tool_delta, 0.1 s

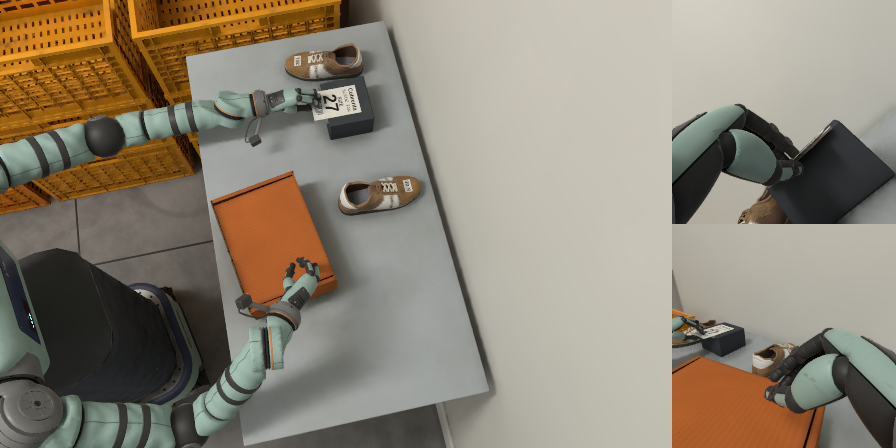R -84 1103 271, -21 67 72, 89 -18 43, 5, tips 13 31 104, 17 48 105, 3 48 105. L -55 1188 685, 78 61 16, -60 79 -13, 3, tips 13 -31 105, 18 -47 106, 3 -48 106. Base. Camera 1266, 0 95 31, 100 0 0

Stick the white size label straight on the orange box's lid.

R500500500500500500501t500500500i500500500m500501500 L500491496500500500497t500493497i500506498m500503498 B500500500
